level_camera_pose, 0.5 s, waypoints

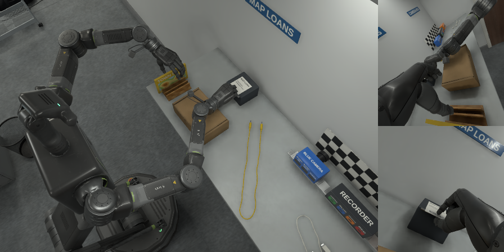R 86 1098 785, 47 70 53, 61 -69 38, 2, tips 15 33 124, 17 55 126, 7 44 74, -10 40 66, -21 39 60. L -185 1003 830, 17 98 -12, -80 21 56, 83, tips 15 2 125, 21 -96 126, 4 -96 125, -13 -97 122, -27 -93 108. Base. Camera 1185, -9 87 48, 99 10 0
R522775446547570553561431538002t500500500i500500500m500500500r500500500l500500500 L454751457517598488420521556083t500500500i500500500m500500500r500500500l500500500 B500500500

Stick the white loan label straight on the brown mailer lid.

R521774446547570553561431538000t499505500i500493498 Li500501500r500501500l499497498
